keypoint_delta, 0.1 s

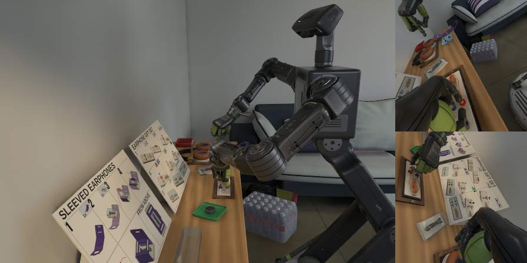R 87 429 1465, -33 94 6, -70 -20 -69, 0, tips 21 44 80, 17 47 124, 6 44 75, -10 41 66, -22 39 60. L 104 542 1168, 10 100 0, -1 0 -100, 4, tips 18 -34 106, 19 -61 107, 6 -43 74, -10 -40 66, -21 -40 59. Base. Camera 567, -1 25 97, 100 3 0

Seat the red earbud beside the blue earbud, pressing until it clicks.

R500500500t500500500i500502501m500500500r500499500l500500500 L500504500500500495500500504t500499500i500501500m500500500r500500500l500500500 B500500500
